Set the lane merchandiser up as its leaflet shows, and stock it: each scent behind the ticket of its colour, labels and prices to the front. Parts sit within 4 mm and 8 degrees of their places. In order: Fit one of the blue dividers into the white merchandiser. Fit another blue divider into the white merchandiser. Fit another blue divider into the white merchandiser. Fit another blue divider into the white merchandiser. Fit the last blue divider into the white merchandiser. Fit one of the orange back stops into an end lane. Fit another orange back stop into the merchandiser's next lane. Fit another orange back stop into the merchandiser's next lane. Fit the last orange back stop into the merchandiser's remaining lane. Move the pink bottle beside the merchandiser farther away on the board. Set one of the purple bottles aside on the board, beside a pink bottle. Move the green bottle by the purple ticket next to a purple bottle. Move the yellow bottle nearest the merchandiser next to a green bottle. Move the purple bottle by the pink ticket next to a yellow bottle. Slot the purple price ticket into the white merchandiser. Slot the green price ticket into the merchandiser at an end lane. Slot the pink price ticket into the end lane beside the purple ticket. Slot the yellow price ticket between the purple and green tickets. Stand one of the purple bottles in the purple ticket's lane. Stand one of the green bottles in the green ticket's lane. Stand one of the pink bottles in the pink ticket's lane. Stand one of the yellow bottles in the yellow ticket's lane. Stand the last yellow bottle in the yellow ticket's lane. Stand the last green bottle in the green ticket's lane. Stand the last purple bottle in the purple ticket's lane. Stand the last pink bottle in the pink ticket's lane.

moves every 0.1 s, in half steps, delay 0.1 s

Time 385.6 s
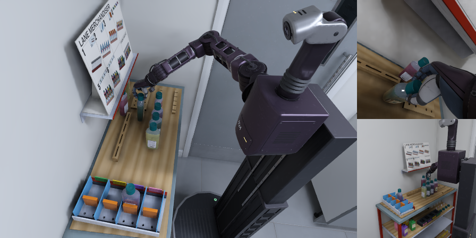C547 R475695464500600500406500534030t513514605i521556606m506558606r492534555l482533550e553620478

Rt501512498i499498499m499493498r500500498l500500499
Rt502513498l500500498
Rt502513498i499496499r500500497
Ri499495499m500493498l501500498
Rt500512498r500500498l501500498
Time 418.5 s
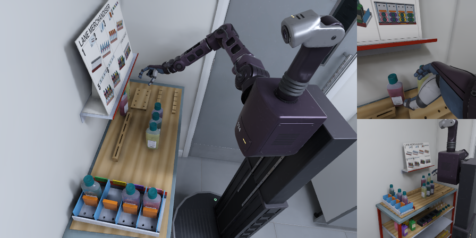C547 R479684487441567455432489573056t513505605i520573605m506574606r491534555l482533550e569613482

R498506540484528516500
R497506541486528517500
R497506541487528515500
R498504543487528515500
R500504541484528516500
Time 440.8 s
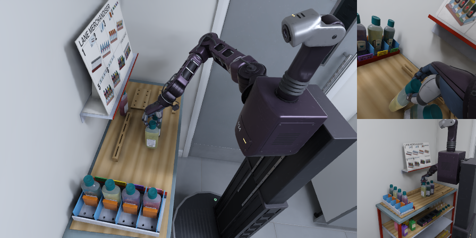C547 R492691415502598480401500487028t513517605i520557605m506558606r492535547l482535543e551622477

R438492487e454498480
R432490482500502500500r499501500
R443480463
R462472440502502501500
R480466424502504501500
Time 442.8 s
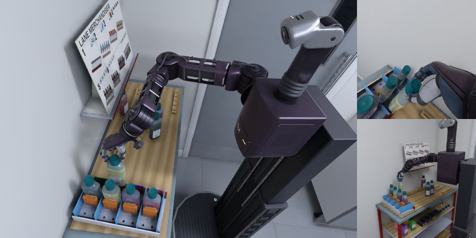C547 R463673353501598481400501495027t512517604i520557605m505558606r491536547l482535543e506623427

R500528490
R503532497
R503532500
R501530498e503512497
R501522498
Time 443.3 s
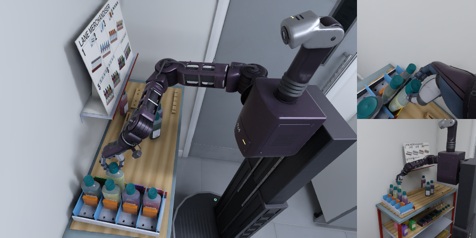C547 R462681352501598480400500496027t512517604i520557605m505558606r491536547l482535543e506628426

R501512498
R503506500
hold
hold
hold
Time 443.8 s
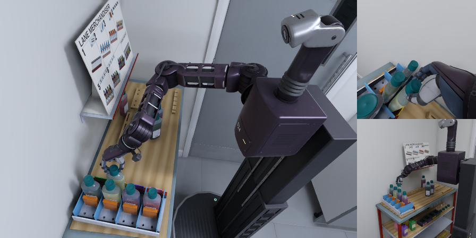C547 R462684352501598480400500495027t512517604i520557605m505558606r491536547l482535543e506629426

hold
hold
R504496498
hold
hold
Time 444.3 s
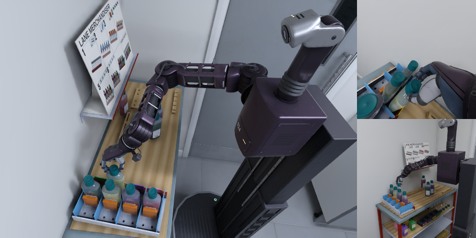C547 R462684352501598480400500495027t512517604i520557605m505558606r491536547l482535543e506629426

hold
R503498497
R501500496
R501504493502498501500
R499504492502496501500
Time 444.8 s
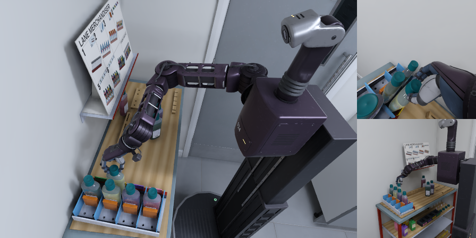C547 R462685352501598480400500495027t512517604i520557605m505558606r491536547l482535543e506629425

R499504492502496501500
R499504494502496501500
R499502494
R499500494499498502500
Rt502516496
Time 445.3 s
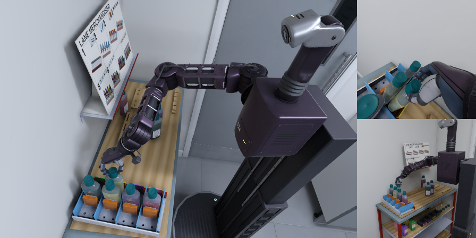C547 R461686350501598481400499492027t512517604i520557605m505558606r491536547l482535543e506630424

R503498497
hold
hold
R504500498502500501500
R505502497503502500500
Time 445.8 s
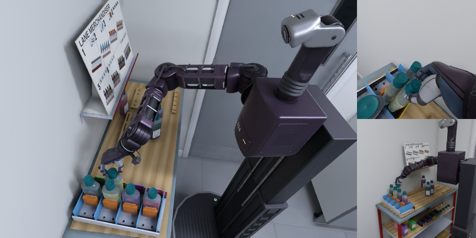C547 R461687350500598481400499492027t513517604i520557605m505558606r491536547l482535543e506630424

R505506497
R504508498
R504508498
R504508498
R504508498
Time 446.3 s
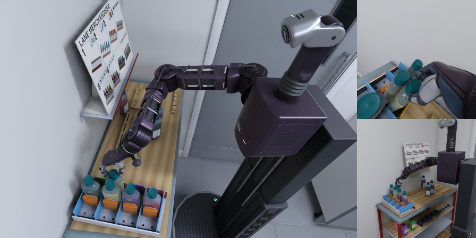C547 R462689350501598482400499493027t513517604i520557605m505558606r491536547l482535543e506632423

R503506500
R501504498
R501502498
hold
hold
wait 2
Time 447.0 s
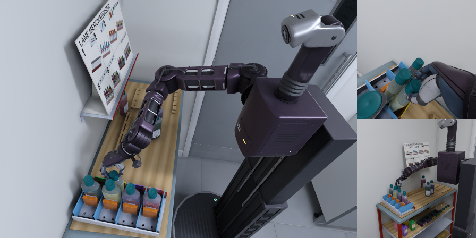C547 R462691350501598482400499493027t513517604i520557605m505558606r491536547l482535543e506633423

R503500500
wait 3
R503502497t500508498i500496499m500495498
Rt500499500i500499500m500499500
Rt500498500i500502500m500502500
Rt500496500i500505500m500505500
Rt500491500i500512500m500513500r500500501l500500501
Rt500490500i500514500m500514499r500497503l500498504
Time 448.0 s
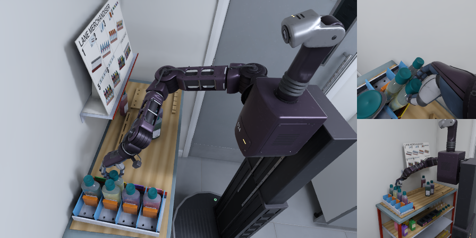C547 R462691350501598482400499493038t513512604i520563605m505563606r491536547l482535543e507633423

Rt500494500i500509500m500509499r500499505l500499503
Rr500499503l501499505
Rm501500500r500500502
Rr500500502l501499503
Rt500501500
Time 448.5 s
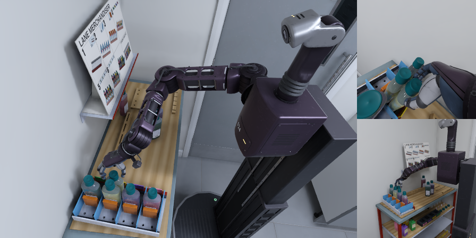C547 R462691350501598482400499493053t513506604i520572605m506572605r491534553l482533549e507633423

Rr500500502l500500501
Rr500500502l500500501
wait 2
R503492500t500498500i500502500m500502500r500500501
R503484500
R504472501
R506460502e495472509
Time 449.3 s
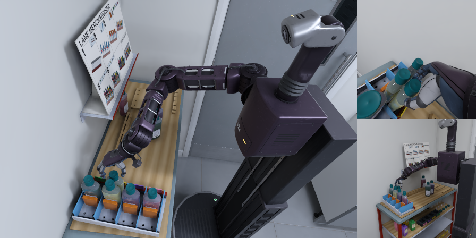C547 R462689350501598482400499493055t512506604i520573605m506573605r491534555l482533550e506631424

R511454515502496501500
R516456531504492501500
R524472556504486501500
R533488576504480501500
R538500586504478501500
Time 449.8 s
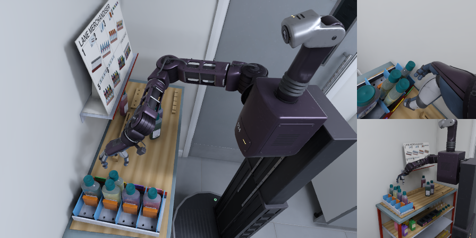C547 R466680360501599484401498485056t512505604i520573605m506574605r491534555l482533550e510625437

R538504586504478501500e544482585
R537506580506476502500
R537506580506476502500
R536504582506478502500
R538502586506478499500
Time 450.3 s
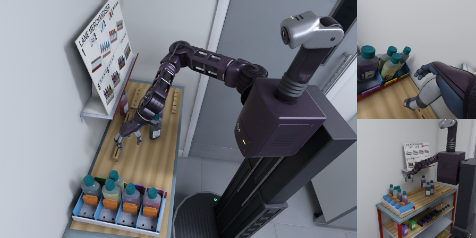C547 R475681383501599489407497464056t512505604i520573605m506574605r491534555l482533550e523621459

R538502586506478499500
R536504585506478502500e572478557
R535504583506476502500
R538504583504476501500
R539504584504478501500
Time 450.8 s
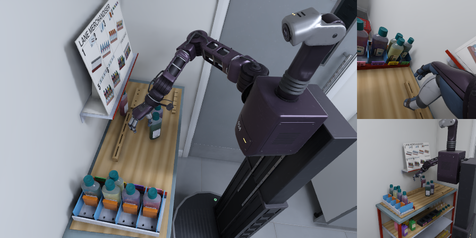C547 R485682406501600494416498445056t512505604i520573605m506574605r491534555l482533550e543616474

R540504583506478502500
R539506579506478502500
R535508573506478502500
R527518559504482501500
R520528542504488501500
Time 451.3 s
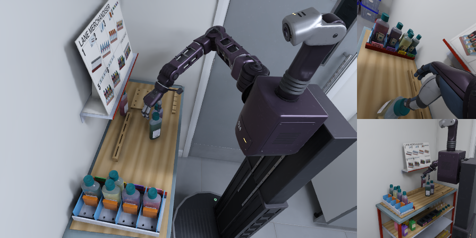C547 R495684428499600498429498430056t512505604i520573605m506574605r491534555l482533550e561615481

R511532522503494500500
R503532505
R501528498501498498500
R501526498
R503522497
